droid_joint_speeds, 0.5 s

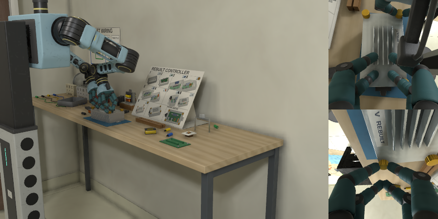R joints 62 14 -97 96 63 -110 95, 338 -89 77, -6 -50 -87, 99 -13 0, 10, tips 18 -13 130, 19 14 130, -19 4 130, -19 -5 130. L joints 80 46 -117 111 -90 29 -124, 379 48 77, 0 -57 -82, -100 1 0, 16, tips 18 16 131, 19 -16 131, -19 -16 131, -19 16 131. Torso joints 815. Base. Camera -717 -1578 461, 68 70 -21, 72 -69 -1

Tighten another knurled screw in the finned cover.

[0.05, 0.00, -0.02, -0.05, 0.15, 0.05, 0.20, 1.00, 0.000, 0.000, 0.000, 0.000, 0.000, 0.000, 0.000, 0.000, 0.000, 0.000, 0.000, 0.000, 0.00, 0.00, 0.00, 0.00, 0.00, 0.00, 0.00, 0.85, 0.000, 0.000, 0.000, 0.000, 0.000, 0.000, 0.000, 0.000, 0.000, 0.000, 0.000, 0.000, 0.000, 0.000, 0.000, 0.000]
